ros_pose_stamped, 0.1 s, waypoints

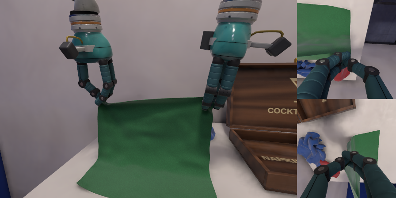R 511 -53 167, 20 12 -97, -97 17 -17, 0, tips 0 -1 145, 12 -2 145, -12 6 149. L 515 205 166, 20 0 -98, 1 100 0, 0, tips 0 -1 143, 12 0 145, -12 -1 147. Base. Head 12 11. Camera 199 19 233, 96 20 -20, 20 -98 0
right_pose: {position: {x: 0.5113, y: -0.0534, z: 0.1670}, orientation: {x: -0.642, y: 0.758, z: -0.020, w: 0.113}}
right_gripper: {position: 0.0000}
right_thumb: {thumb_x: 0.0000, thumb_y: -0.0011, thumb_z: 0.1447}
right_index: {index_x: 0.0115, index_y: -0.0021, index_z: 0.1450}
right_middle: {middle_x: -0.0115, middle_y: 0.0058, middle_z: 0.1485}
left_pose: {position: {x: 0.5149, y: 0.2046, z: 0.1659}, orientation: {x: 0.007, y: 0.995, z: -0.001, w: 0.100}}
left_gripper: {position: 0.0000}
left_thumb: {thumb_x: 0.0000, thumb_y: -0.0013, thumb_z: 0.1426}
left_index: {index_x: 0.0115, index_y: 0.0004, index_z: 0.1454}
left_middle: {middle_x: -0.0115, middle_y: -0.0009, middle_z: 0.1471}
base: {forward: 0.0000, left: 0.0000, turn_left: 0.000}
head: {pan: 0.202, tilt: 0.199}

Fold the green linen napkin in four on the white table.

right_pose: {position: {x: 0.5313, y: -0.0534, z: 0.1474}, orientation: {x: -0.638, y: 0.761, z: -0.027, w: 0.115}}
right_thumb: {thumb_x: 0.0000, thumb_y: 0.0205, thumb_z: 0.1313}
right_index: {index_x: 0.0115, index_y: -0.0166, index_z: 0.1370}
right_middle: {middle_x: -0.0115, middle_y: -0.0168, middle_z: 0.1368}
left_pose: {position: {x: 0.5345, y: 0.2042, z: 0.1454}, orientation: {x: 0.006, y: 0.995, z: 0.000, w: 0.103}}
left_thumb: {thumb_x: 0.0000, thumb_y: -0.0184, thumb_z: 0.1318}
left_index: {index_x: 0.0115, index_y: 0.0171, index_z: 0.1355}
left_middle: {middle_x: -0.0115, middle_y: 0.0176, middle_z: 0.1366}
base: {forward: 0.0006, left: -0.0009, turn_left: -0.001}
head: {pan: 0.211, tilt: 0.205}
